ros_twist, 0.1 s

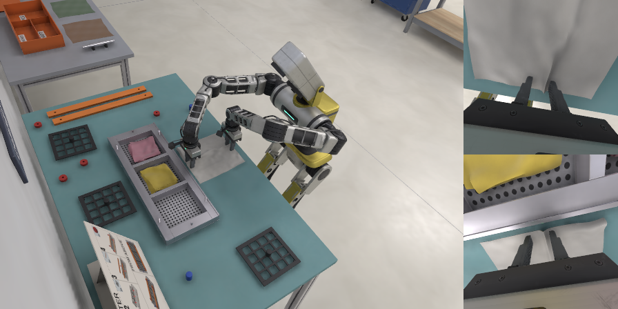R 544 -128 14, 1 0 -100, 1 -100 0, 35. L 320 -136 14, 0 0 -100, 1 -100 0, 33. Base. Camera 1074 847 1267, -42 -54 -73, -84 53 9

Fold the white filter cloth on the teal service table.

right_twist: {linear: {x: 0.000, y: 0.000, z: 0.000}, angular: {x: 0.01, y: 0.03, z: 0.00}}
right_gripper: {position: 0.025}
left_twist: {linear: {x: 0.000, y: 0.000, z: 0.000}, angular: {x: 0.00, y: 0.00, z: 0.00}}
left_gripper: {position: 0.027}
cmd_vel: {linear: {x: 0.000, y: 0.000}, angular: {z: 0.00}}
